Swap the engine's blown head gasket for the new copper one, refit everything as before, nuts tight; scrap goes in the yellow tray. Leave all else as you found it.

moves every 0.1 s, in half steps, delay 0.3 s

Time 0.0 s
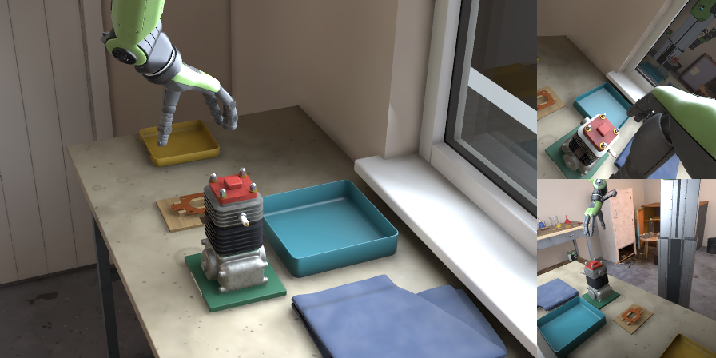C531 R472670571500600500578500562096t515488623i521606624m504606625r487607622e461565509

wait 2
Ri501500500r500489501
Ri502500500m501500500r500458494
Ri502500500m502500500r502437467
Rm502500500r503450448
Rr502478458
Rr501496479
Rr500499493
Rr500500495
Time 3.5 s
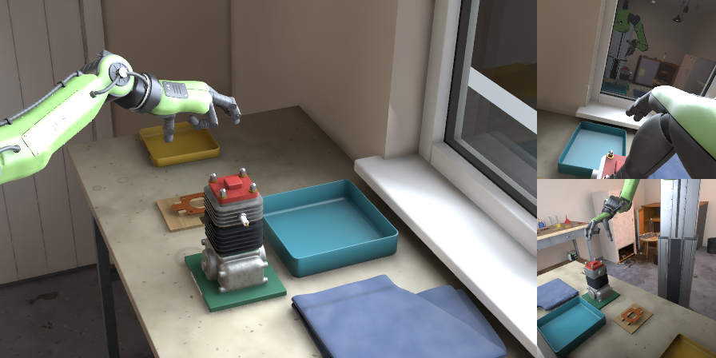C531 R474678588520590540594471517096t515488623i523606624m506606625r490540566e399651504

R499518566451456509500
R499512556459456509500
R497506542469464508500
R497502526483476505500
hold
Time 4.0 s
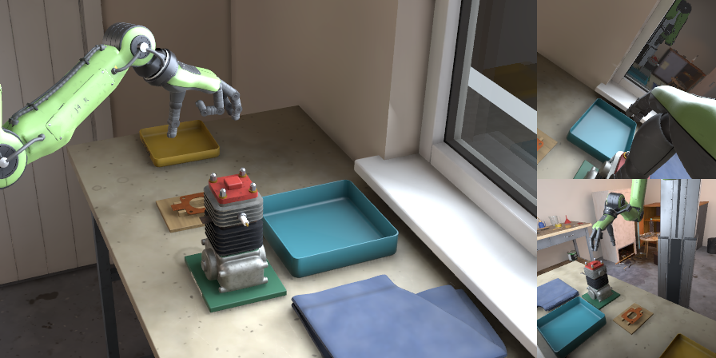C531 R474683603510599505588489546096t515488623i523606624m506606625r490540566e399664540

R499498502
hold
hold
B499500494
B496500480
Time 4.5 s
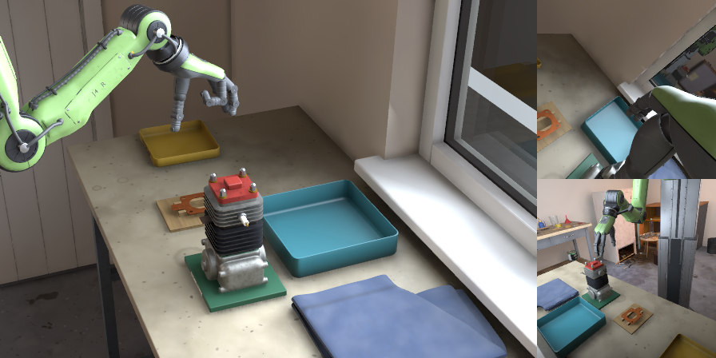C531 R473684608506599492578500562096t515488623i523606624m506606625r490540566e402664551

R499500498 B492500462
B489501447
R496498493 B487501439
R497498497500500500500 B488501440
R500500500 B489501448
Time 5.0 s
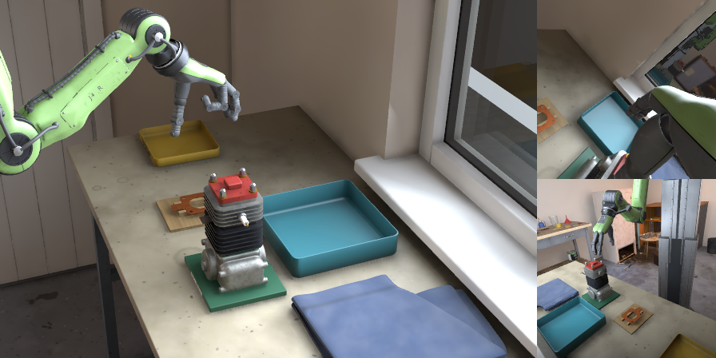C531 R474684604506599492581500559096t515488623i523606624m506606625r490540566e400664547

B492500462
R503502503 B496500482
R501500504
hold
hold
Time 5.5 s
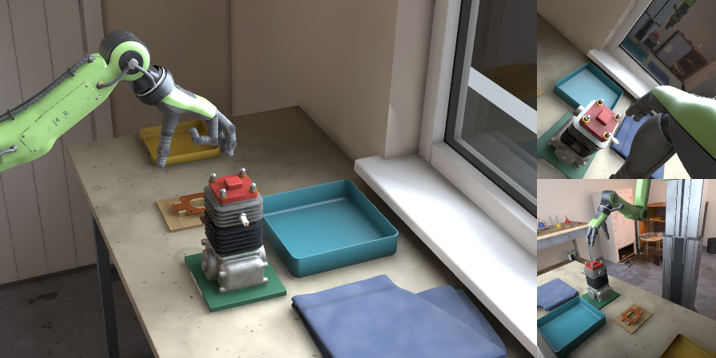C531 R471684572504599491591500541096t515488623i523606624m506606625r490540566e389664534

R500500500
hold
hold
hold
R511508501498500507500
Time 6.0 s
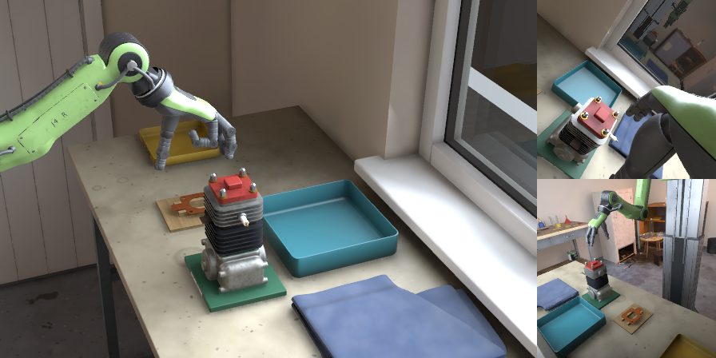C531 R472684571504599491592500540096t515488623i523606624m506606625r490540566e389664534

R519518503493502514500
R530522502489502522500
R534524503486502526500
R538520502485502531500
R536514503485502535500
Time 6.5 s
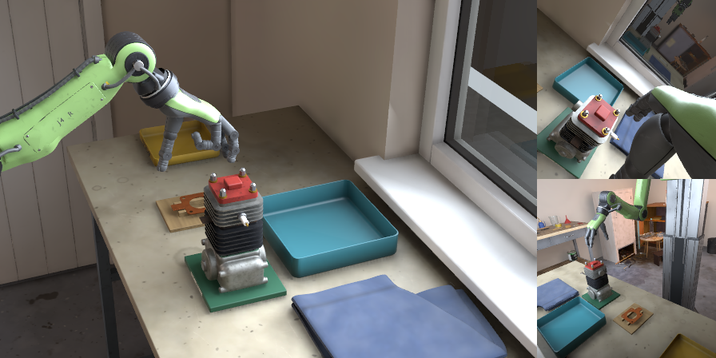C531 R473685571499599488592505540096t515488623i523606624m506606625r490540566e392664535

R533504501485502537500
R529494500485502537500
R523486500487502535500
R515482500489502530500
R509482502493500520500
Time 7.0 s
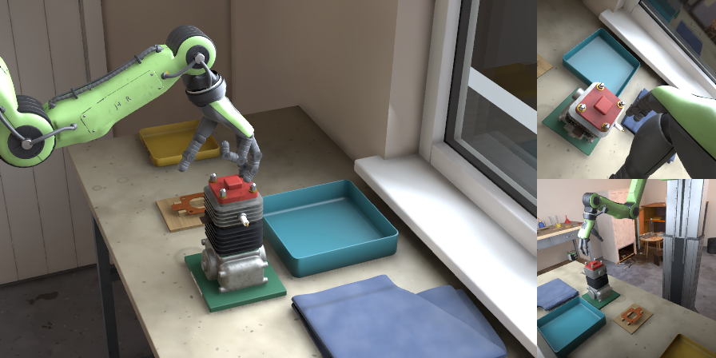C531 R481690572473594477587533536096t515488623i523606624m506606625r490540566e412656544

R506484500495500514500
R502490499498500507500
hold
hold
hold
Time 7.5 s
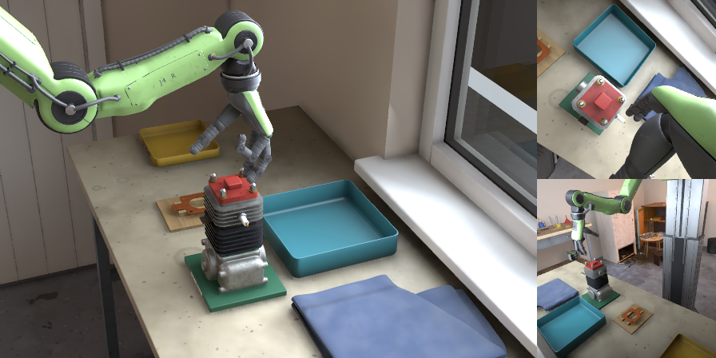C531 R484685572449580469575559530096t515488623i523606624m506606625r490540566e426646550

R497500503501484502500
R493502504501466504500
R489502507501446504500
R488504509503430505500
R489504511503418505500
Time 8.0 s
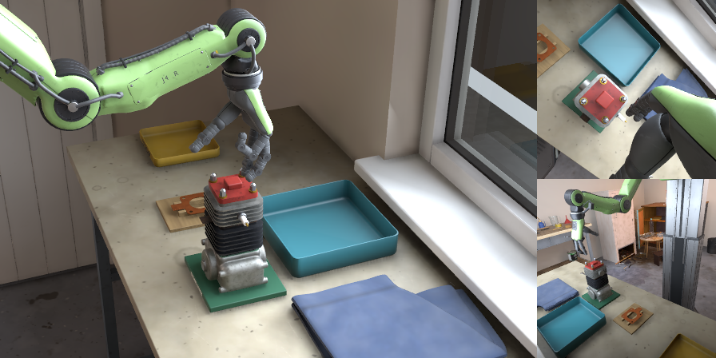C531 R484685571449579466572561533096t515488623i523606624m506606625r490540566e427645551

R489504511503412505500
R491504513503410505500
R495504514503410505500
R499504519505410503500
R499504521505408503500
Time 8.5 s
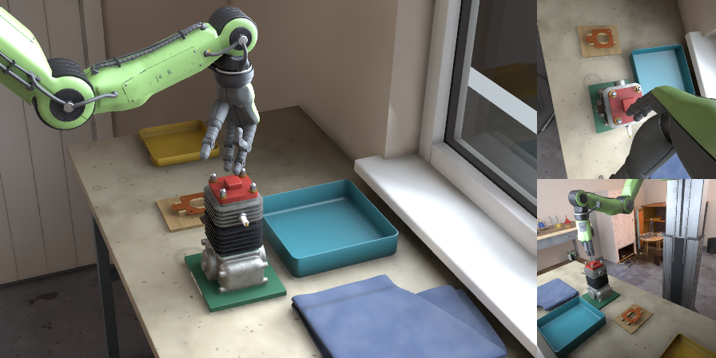C531 R482686573481579441529562573096t515488623i523606624m506606625r490540566e424647554

R500504525505408503500
R499504527504410501500
R501504527506418500500
R501504527504428501500
R502502522504444499500
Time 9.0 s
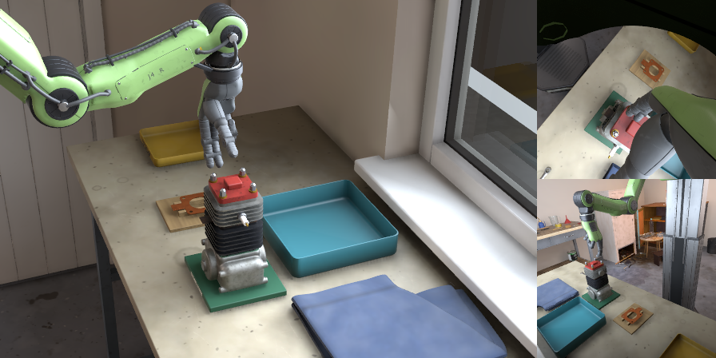C531 R484687578523581446469559574096t515488623i523606624m506606625r490540566e421648558

R500500516504460499500
R498500509502478499500
hold
R500500500
hold
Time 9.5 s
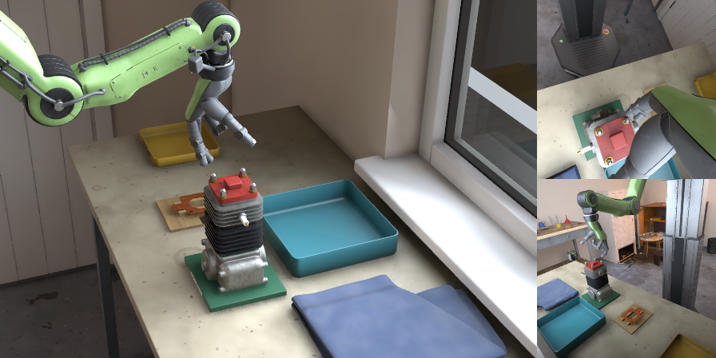C531 R485688585549582472431556545096t515488623i523606624m506606625r490540566e418649561

R500502500
R499514502
R498528507
R496534509
R496530507500500500500
R497520505
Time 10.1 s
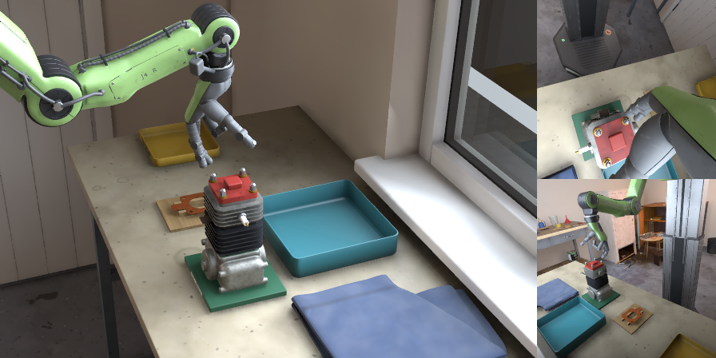C531 R485690586550583473430556545096t515488623i523606624m506606625r490540566e417649561

hold
hold
hold
R498498501500500500500
R502500501500506500500
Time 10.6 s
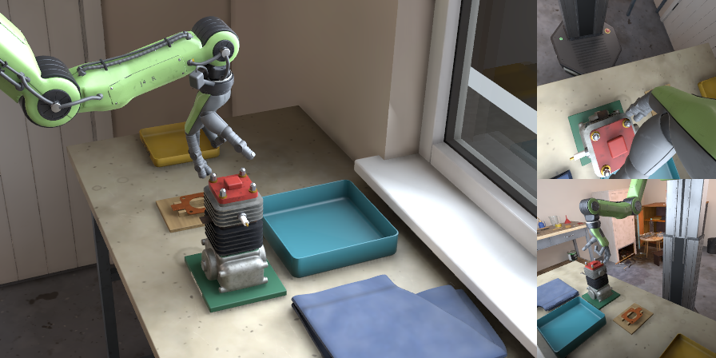C531 R484695587549583473430556545096t515488623i523606624m506606625r490540566e416649561

R514500505499544502500
R526500505497578503500
R526500495496562501500
R513502486498518499500
R500500492499460498500
R494498500503414497500
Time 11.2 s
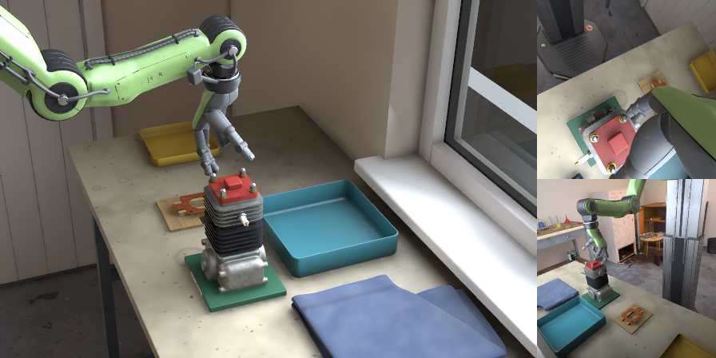C531 R486695587538583459446556562096t515488623i523606624m506606625r490540566e421646563

R492500502503394497500i502500500
R493502498501390498500i504500500
R499502490499388496500i506499501
R506500484499402496500i506495502
R492500479498474501500i505496502
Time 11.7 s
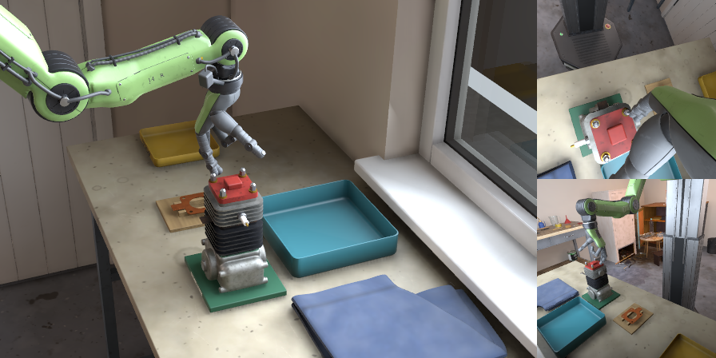C531 R489695587551582473431557545096t515488623i518606624m506606625r490540566e419648562

R477500475499554502500i501499501m503496501
R480500493499598504500m502497501
R492500515500608506500i498500500m501499500
R512498522498610507500
R525500514497602505500m500501500
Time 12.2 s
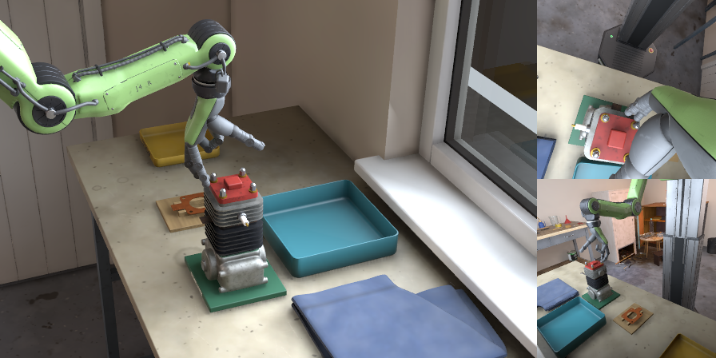C531 R486695586559581500419558508096t515488623i525606624m506607625r490540566e414651559

R524500498496566501500
R513502486498520499500
R499502490499460498500
R494500500503414497500
R492500502503392497500
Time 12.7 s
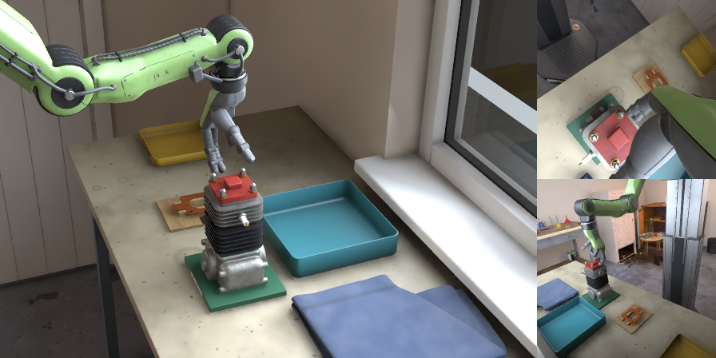C531 R488695587534583455451556567096t515488623i524605624m507607626r490540566e422645563

R495502497501388498500i505499501
R499502490499388496500i508499501
R506500484499402496500i507495502
R492500479499474498500m501498500
R477500475499554502500i499500500m503495501
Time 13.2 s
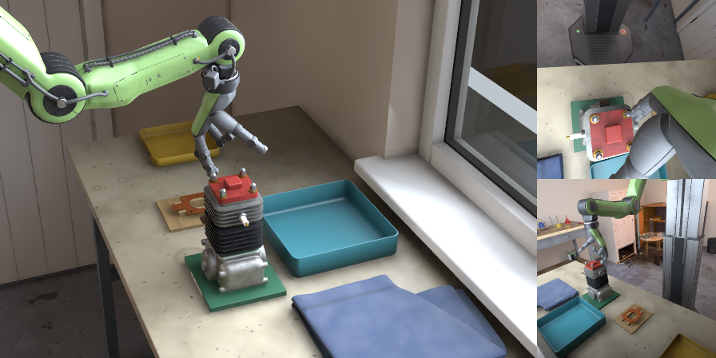C531 R488695590557582489422558523096t515488623i518610622m506607626r490540566e418649561

R478500494500596506500
R492498515500608506500m500499500
R513498519498610507500
R526500512495602505500m500501500
R524500498496566501500
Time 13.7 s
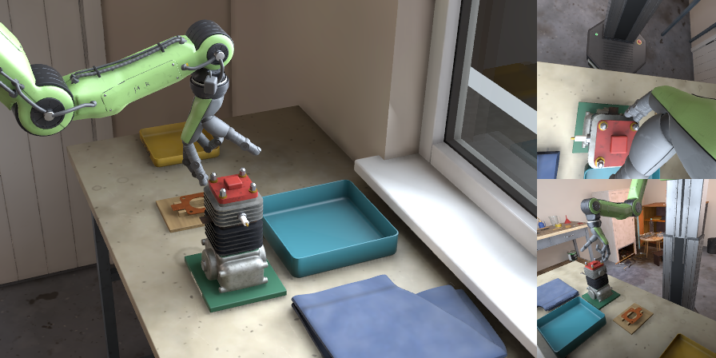C531 R485695586557582489421557523096t515488623i524604625m507606626r490540566e414651559

R511500489498520499500
R498500492501460498500
R492498500503414497500
R492500502503392497500
R495502497501390496500i503499501
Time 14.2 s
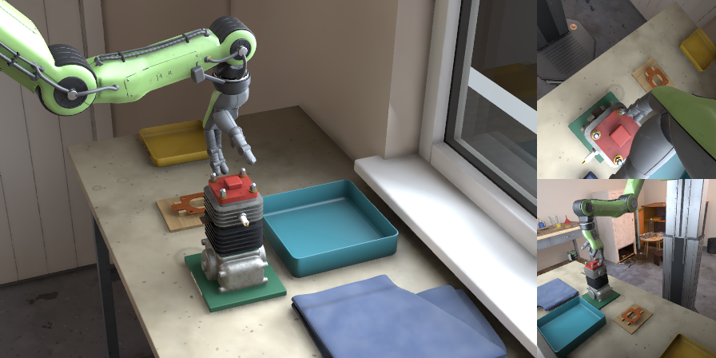C531 R488695586534582455452557567096t515488623i524606624m506607626r490540566e423645562

R501502489499388496500i504497501
R509500487499402496500i504495502
R493502481498474499500i503498501m502498500
R477502475499554502500i501500500m503496500
R478502494500598506500m502497500
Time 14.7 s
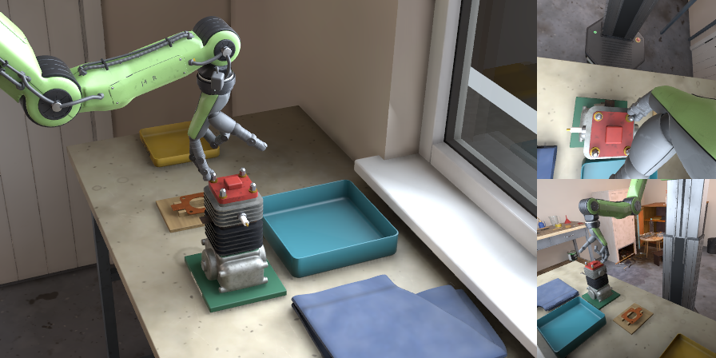C531 R488695589559581500419559507096t515488623i522607624m504608625r490540566e417650561

R491500513500608506500i499501500m500499500
R513498519499610504500
R526500514497602505500
R525500500497566503500
R511500487498520501500m500501500
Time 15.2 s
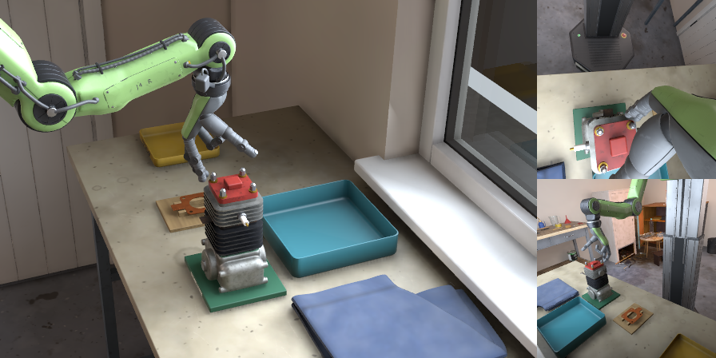C531 R484695586554582483424557531096t515488623i524603625m507606625r490540566e416650561

R497500490501460498500
R492498500503414497500
R492500502503394497500
R495502497501390496500i505498501
R504502491499388496500i506495502
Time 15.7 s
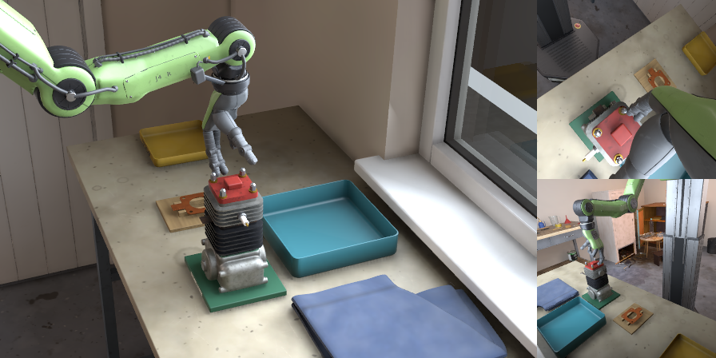C531 R488695586539582459445557561096t515488623i522607624m506606625r490540566e422646562

R510500489499402496500
R491502484498476501500i500499501m503498501
R475502478499554502500i499501500m503495501
R478500494501598504500m502497501
R491500513500608506500m501499500
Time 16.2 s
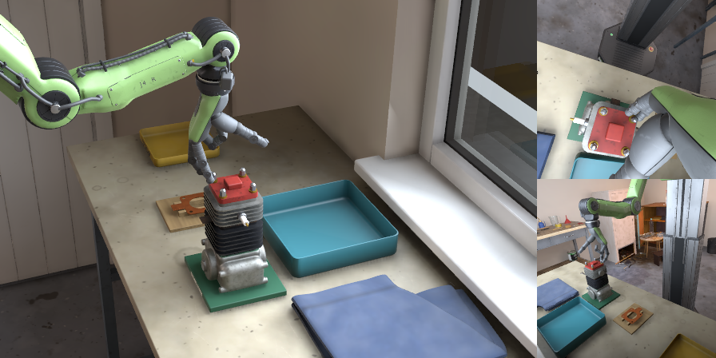C531 R488695589558581510419559494096t515488623i525605625m503610624r490540566e417650560

R513498519498610507500
R526500514495604505500m500501500
R525500500496566501500
R511500489498518499500
R497500490501460498500
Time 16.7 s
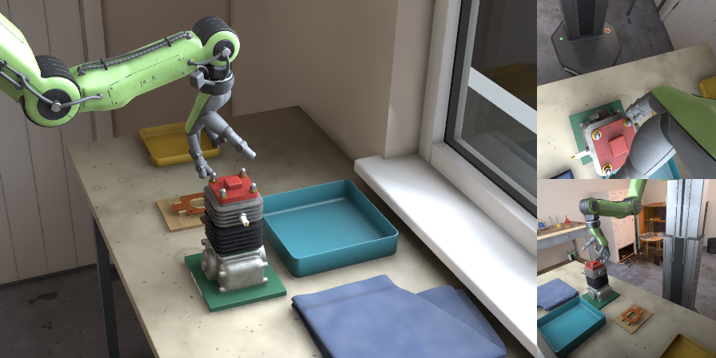C531 R484695587549583473431556545096t515488623i524606624m507606625r490540566e418648562

R492498500503416497500
R492500502503394497500
R495502497501388496500i503499501
R501502489499388496500
R507500488499404496500i504495502
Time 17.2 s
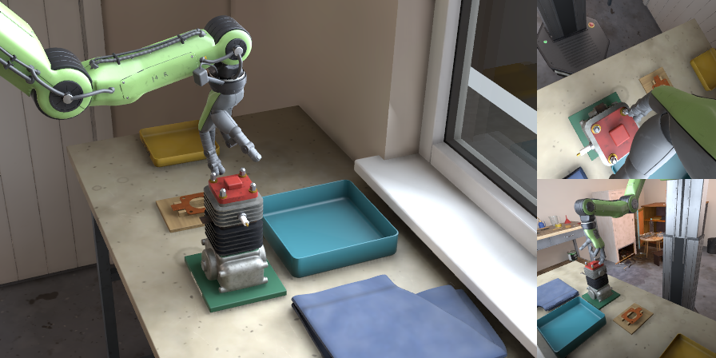C531 R488695586543582463441557557096t515488623i521607624m507607625r490540566e420647562

R493502483499474498500i503498501m501497500
R478502479499552502500i501501500m502495501
R478500494500596506500i500502499
R489498513500602506500i499502499
R498498515501566504500m500501500
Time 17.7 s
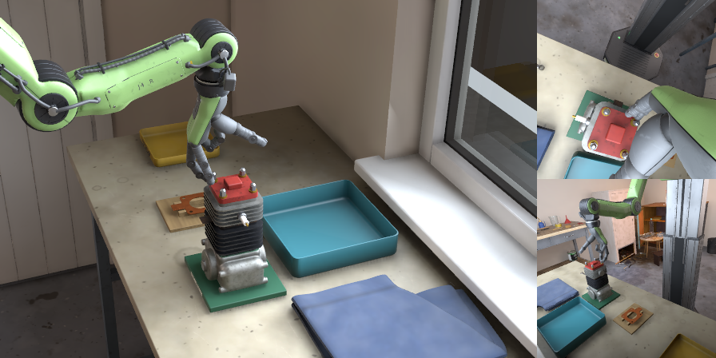C531 R487695588559581509419559495096t515488623i524603625m506608625r490540566e416651559

R500502506501526502500
R498502501
hold
hold
hold
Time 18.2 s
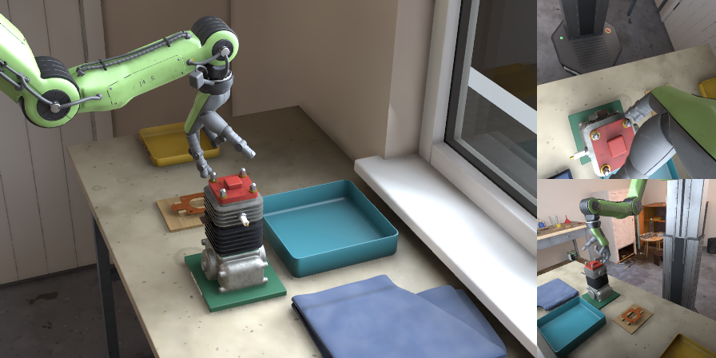C531 R484695587549583473430556545096t515488623i523602626m506606626r490540566e416650561

hold
R501500502
hold
hold
hold
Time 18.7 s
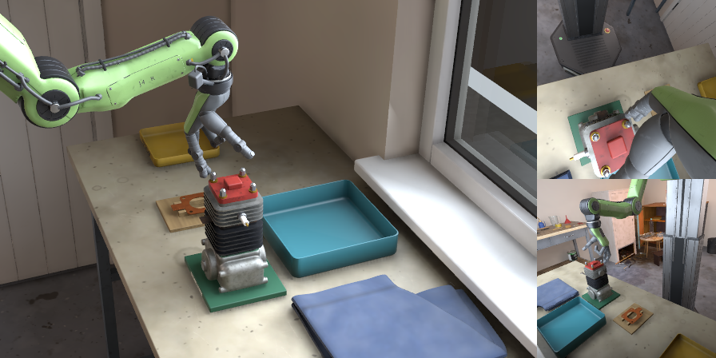C531 R484695587549583473430556545096t515488623i523602626m506606625r490540566e416650561

R514500505499544502500
R526500505495582503500
R526498497494564502500
R513500488498518499500i501504499
R500500492501460498500
R494500500503414497500
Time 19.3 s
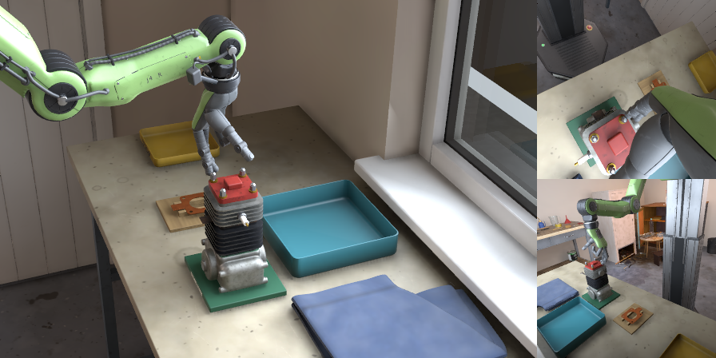C531 R486695587538583459445556562096t515488623i523602625m506607625r490540566e421646563

R492500502503394497500
R495502495501390496500i503501500
R501502489499388496500i506499501
R507500488499402496500
R493502483499476498500m502498500
